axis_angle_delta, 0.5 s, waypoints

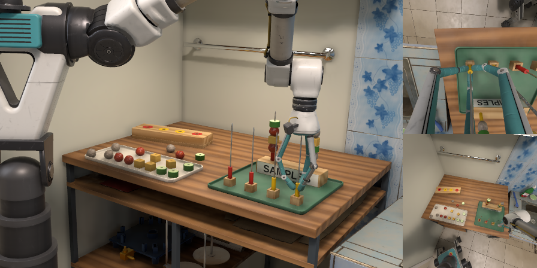R 117 -670 53, 0 0 -100, 94 33 0, 8, tips 0 -9 198, 9 5 199, -9 5 199. Base. Camera -1043 -327 501, 96 -7 -26, -7 -100 2

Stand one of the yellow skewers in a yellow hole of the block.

position: 0.0 0.0 0.0; gripper: 0.0; thumb: 0.0 0.6 -0.2; index: -0.9 -0.4 -0.3; middle: 0.9 -0.5 -0.3
base: 0.0 0.0 0.0
